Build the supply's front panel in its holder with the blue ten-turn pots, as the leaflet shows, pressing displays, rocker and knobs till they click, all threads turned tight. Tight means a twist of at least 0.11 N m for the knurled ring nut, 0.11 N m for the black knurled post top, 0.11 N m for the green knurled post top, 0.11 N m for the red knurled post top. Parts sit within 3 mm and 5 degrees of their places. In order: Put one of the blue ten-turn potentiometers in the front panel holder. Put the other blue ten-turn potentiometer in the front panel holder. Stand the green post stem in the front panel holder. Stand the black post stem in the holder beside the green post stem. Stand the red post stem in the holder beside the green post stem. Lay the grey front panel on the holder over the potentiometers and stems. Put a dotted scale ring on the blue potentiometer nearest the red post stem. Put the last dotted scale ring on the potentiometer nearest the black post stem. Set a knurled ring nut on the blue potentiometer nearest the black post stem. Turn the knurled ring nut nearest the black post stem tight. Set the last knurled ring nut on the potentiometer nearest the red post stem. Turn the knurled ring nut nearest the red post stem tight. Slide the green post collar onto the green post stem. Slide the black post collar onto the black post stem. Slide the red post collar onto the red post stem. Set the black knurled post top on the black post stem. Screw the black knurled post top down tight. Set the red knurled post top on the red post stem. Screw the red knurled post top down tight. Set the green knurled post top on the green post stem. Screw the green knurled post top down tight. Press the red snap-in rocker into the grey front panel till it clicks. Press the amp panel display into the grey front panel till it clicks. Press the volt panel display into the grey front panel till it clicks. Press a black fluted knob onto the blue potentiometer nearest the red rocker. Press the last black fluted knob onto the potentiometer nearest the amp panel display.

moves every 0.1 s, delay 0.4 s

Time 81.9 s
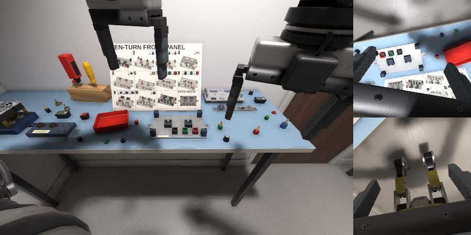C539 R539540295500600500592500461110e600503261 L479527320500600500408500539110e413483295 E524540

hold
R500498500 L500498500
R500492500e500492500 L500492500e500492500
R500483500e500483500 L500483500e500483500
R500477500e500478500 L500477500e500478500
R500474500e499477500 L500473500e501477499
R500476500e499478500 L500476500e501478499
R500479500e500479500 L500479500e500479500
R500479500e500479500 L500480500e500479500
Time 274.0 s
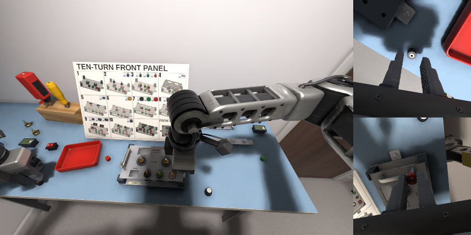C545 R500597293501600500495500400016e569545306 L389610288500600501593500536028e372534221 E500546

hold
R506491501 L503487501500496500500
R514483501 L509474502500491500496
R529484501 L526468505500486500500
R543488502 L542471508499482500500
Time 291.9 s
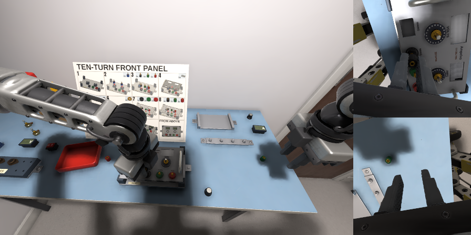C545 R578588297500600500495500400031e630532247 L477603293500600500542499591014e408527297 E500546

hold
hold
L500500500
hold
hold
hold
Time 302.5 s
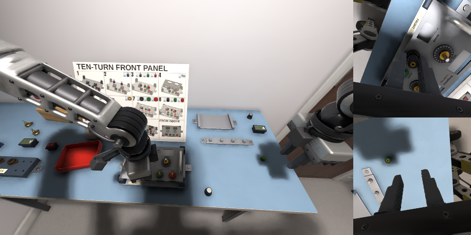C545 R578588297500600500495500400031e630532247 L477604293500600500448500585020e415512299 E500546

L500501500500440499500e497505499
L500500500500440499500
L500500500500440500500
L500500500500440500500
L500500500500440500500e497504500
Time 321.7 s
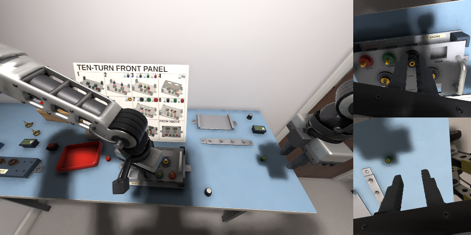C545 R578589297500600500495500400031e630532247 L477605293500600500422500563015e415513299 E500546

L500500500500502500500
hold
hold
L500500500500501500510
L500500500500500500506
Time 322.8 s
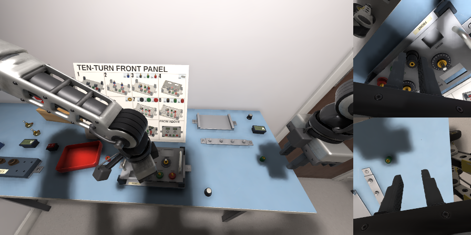C545 R578589297500600500495500400031e630532247 L477605293500600500451500587021e416512299 E500546

L488478505500476500500
L477485510500463500500
L467492514500458500500e468495478
L462497516500457500505e464503475
L461499517500456500500e459518473
L460500517500456500500e463521472
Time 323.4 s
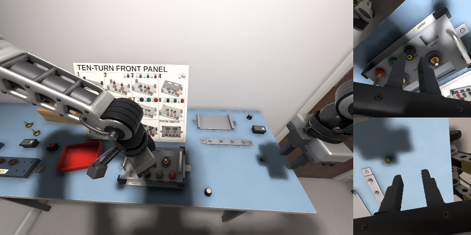C545 R578589297500600500495500400031e630532247 L472597295500600501424500565021e408508294 E500546

L459501517500457500500e468517471
L460501517500457500503e472518471
L464504516500457501500
L469510513500457501500
L479521509500457500500
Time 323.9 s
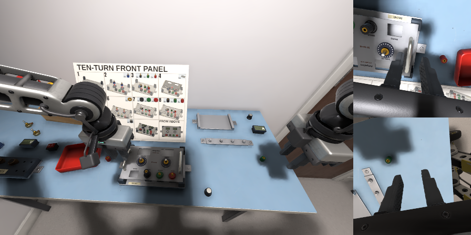C545 R578589297500600500495500400031e630532247 L453596303500600500400500496026e388514278 E500546

L489530504500459500500e497519500
L496529502500467501500
L499522501501477500500
L500512500501488500500
hold
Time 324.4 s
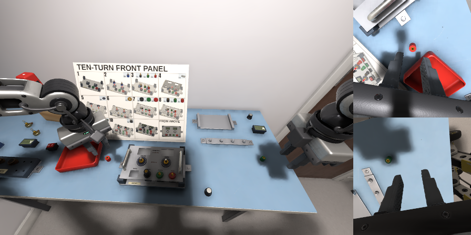C545 R578589297500600500495500400031e630532247 L437603310500600500434500425029e382523271 E500546

hold
hold
L501507500
L502514500
L502515500
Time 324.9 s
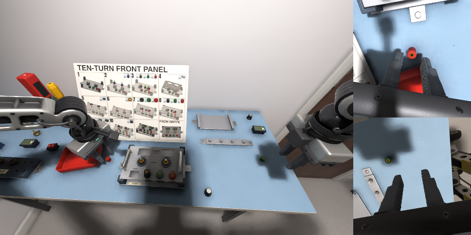C545 R578589297500600500495500400031e630532247 L436611310499600500459500409029e382526272 E500546

L501512500500500499500
L500506500
L500502499500500500471
hold
hold
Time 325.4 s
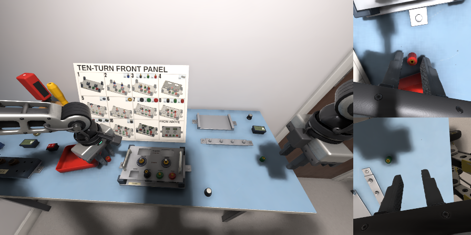C545 R578589297500600500495500400031e630532247 L437617310500600500459500409029e383529274 E500546

hold
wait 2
R501500507 L500485501500496500500
R502503515500499500500 L503469500500489500500
R502516524 L512456497500477500500
R503531529500499500500 L523451493499467500500e505480504
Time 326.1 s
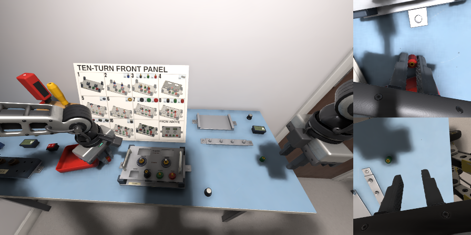C545 R578589297500600500495500400031e630532247 L437617310500600500459500409015e383529274 E500546

R504539529500499500500 L538459489499462500500e514479517
R503539526 L551472485499461500500e527482531
R502532518501499500500 L559485482500464500500e538486540
R501524509 L562495481500467500500e547490543
R501512503501499500500 L562500481500468499500e552494540
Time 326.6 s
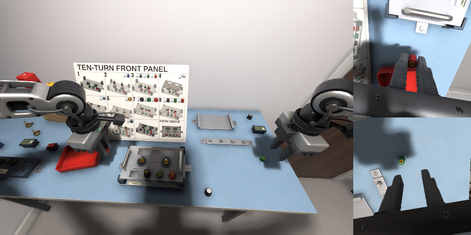C545 R579600309500600500497500400031e628537257 L447595307500600500504500400015e385520275 E500546

R500504501 L562502482500467499500e557497536
L560508482500466499500e561501531
L555515483500465499500
L538521489500471499500
L520523494500479499500
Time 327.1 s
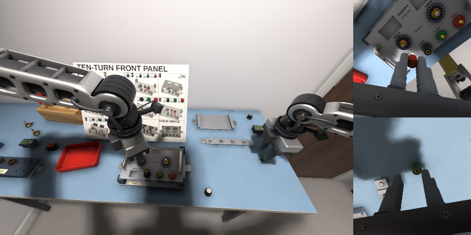C545 R579610314500600500498500400031e626540261 L480592298499600500562500422015e411515297 E500546

L507516498500488499500
hold
hold
hold
hold
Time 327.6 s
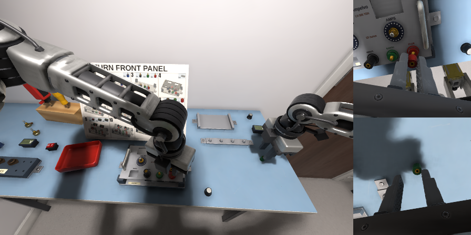C545 R579610314500600500498500400031e626540261 L497601292500600499591499458015e431520305 E500546

L500501500500500501500
L500503499
L500505499
L500505500
L500505501
L500505500
L500505500
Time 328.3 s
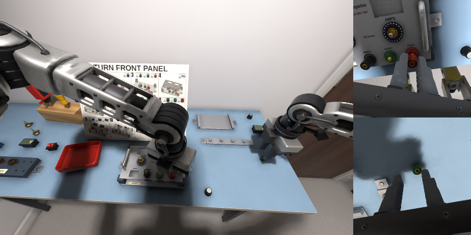C545 R579610314500600500498500400031e626540261 L497602292500600499591500458015e431521306 E500546

L500503500
L500500500
hold
hold
hold
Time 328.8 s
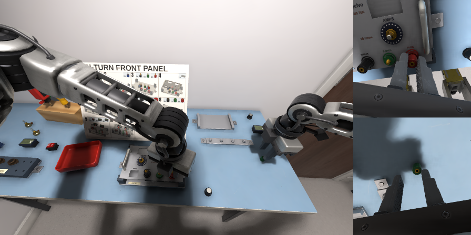C545 R579610314500600501498501400031e626540261 L497604292500600500591500458015e432522306 E500546

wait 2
L499500500500524500504
L499500500500548500500
L500500500500557500500
L500500500500557500500e502495500
L500500500500557500500
L500500500500558500500
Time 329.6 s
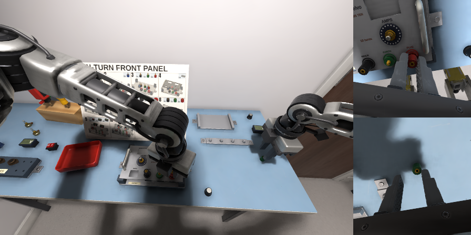C545 R579610314500600500498500400031e626540261 L497604292500600500571500429015e431522306 E500546

L500500500500558501500
L499500500500558501500
L499500500499557500500e501495499
L499500500499557500500
L500500500500558501500
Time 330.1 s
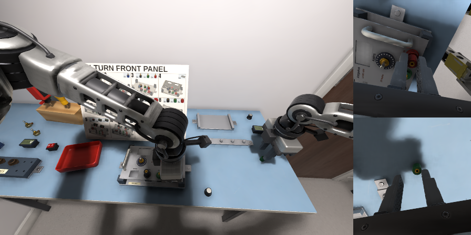C545 R579611314500600500498500400031e626541261 L497604292500600500471500404015e432521306 E500546

L500500500500558501500
L500500500500558500500
L500500500500558500500e501496500
L500500500500558500500
L500500500500558501500
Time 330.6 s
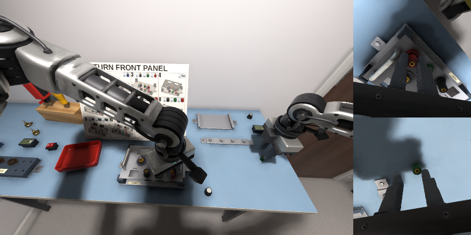C545 R579610314500600500498500400031e626540261 L497604292500600500405500470015e433519306 E500546

L500500500500557501500
L500500500499557500500
L500500500499558500500e502495499
L500500500500554500510
L500499500501534500504
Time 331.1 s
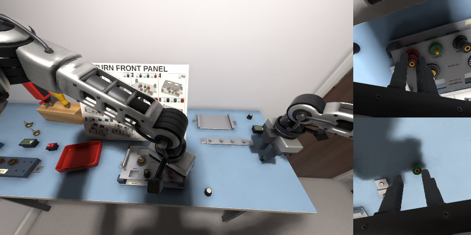C545 R579610314500600500498500400031e626540261 L497604292500600500429500570015e433518306 E500546

L500499500501508500500
L500500500500477500500
L500500500500453499500
L500500501500442499500
L500500500500440500500
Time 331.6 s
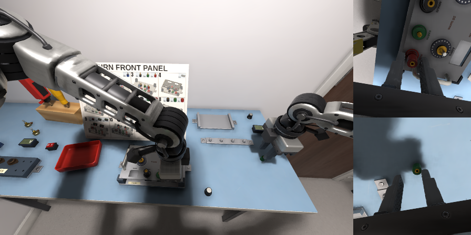C545 R579610314500600500498500400031e626540261 L497603292500600500502500600019e434516305 E500546

L500500500500440500500e502501500
L500500500500440500500
L500500500500440499500
L500501500500440499500
L500500500500440499500e500501500
